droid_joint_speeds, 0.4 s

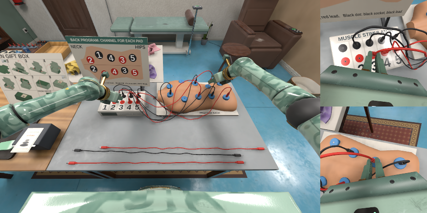R joints 68 35 -64 51 93 -58 -2, 692 -313 115, 51 25 -82, 44 -90 0, 11. L joints 60 50 -73 98 67 -60 45, 567 227 103, 52 -23 -83, -41 -91 0, 10. Torso joints 365. Base. Head 0 53. Camera 131 0 594, 61 0 -80, 0 -100 0

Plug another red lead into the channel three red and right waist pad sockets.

[-0.05, -0.05, 0.02, -0.11, -0.01, 0.08, -0.11, 1.00, -0.07, -0.04, -0.01, -0.08, -0.09, 0.10, -0.04, 1.00, 0.000, 0.000, 0.000, 0.000, 0.00, 0.00]
